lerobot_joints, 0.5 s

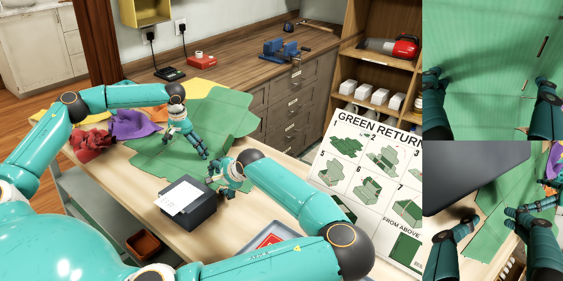R joints 133 86 -91 120 104 -41 2, 541 -101 901, 35 59 -73, 37 63 68, 43, tips 0 -32 146, 12 28 147, -12 28 147. L joints 139 48 -97 67 106 -81 -42, 664 112 870, 15 2 -99, -2 100 2, 126, tips 0 84 141, 12 -90 138, -12 -85 140. Torso joints 298. Base. Camera -128 -489 1555, 71 44 -55, 51 -86 -2
{"right_j1.pos": 132.6, "right_j2.pos": 86.3, "right_j3.pos": -90.5, "right_j4.pos": 119.9, "right_j5.pos": 103.8, "right_j6.pos": -40.6, "right_j7.pos": 2.2, "right_grip.pos": 34, "right_thumb_x.pos": 0.0, "right_thumb_y.pos": -31.7, "right_thumb_z.pos": 146.3, "right_index_x.pos": 11.5, "right_index_y.pos": 28.0, "right_index_z.pos": 146.9, "right_middle_x.pos": -11.5, "right_middle_y.pos": 28.4, "right_middle_z.pos": 146.6, "left_j1.pos": 138.6, "left_j2.pos": 48.0, "left_j3.pos": -97.3, "left_j4.pos": 67.4, "left_j5.pos": 105.7, "left_j6.pos": -81.2, "left_j7.pos": -42.2, "left_grip.pos": 100, "left_thumb_x.pos": 0.0, "left_thumb_y.pos": 84.0, "left_thumb_z.pos": 140.5, "left_index_x.pos": 11.5, "left_index_y.pos": -90.2, "left_index_z.pos": 137.5, "left_middle_x.pos": -11.5, "left_middle_y.pos": -84.8, "left_middle_z.pos": 140.5, "t1.pos": 298.4, "forward.pos": 0.0, "left.pos": 0.0, "turn_left.pos": 0.0}

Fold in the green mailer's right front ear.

{"right_j1.pos": 130.3, "right_j2.pos": 85.5, "right_j3.pos": -91.4, "right_j4.pos": 120.3, "right_j5.pos": 100.7, "right_j6.pos": -38.1, "right_j7.pos": 3.3, "right_grip.pos": 32, "right_thumb_x.pos": 0.0, "right_thumb_y.pos": -29.4, "right_thumb_z.pos": 145.9, "right_index_x.pos": 11.5, "right_index_y.pos": 28.8, "right_index_z.pos": 146.9, "right_middle_x.pos": -11.5, "right_middle_y.pos": 28.9, "right_middle_z.pos": 147.1, "left_j1.pos": 138.3, "left_j2.pos": 47.3, "left_j3.pos": -98.0, "left_j4.pos": 67.1, "left_j5.pos": 105.2, "left_j6.pos": -81.7, "left_j7.pos": -42.6, "left_grip.pos": 100, "left_thumb_x.pos": 0.0, "left_thumb_y.pos": 82.8, "left_thumb_z.pos": 141.2, "left_index_x.pos": 11.5, "left_index_y.pos": -82.0, "left_index_z.pos": 142.1, "left_middle_x.pos": -11.5, "left_middle_y.pos": -81.9, "left_middle_z.pos": 142.0, "t1.pos": 298.1, "forward.pos": 0.0, "left.pos": 0.0, "turn_left.pos": 0.0}
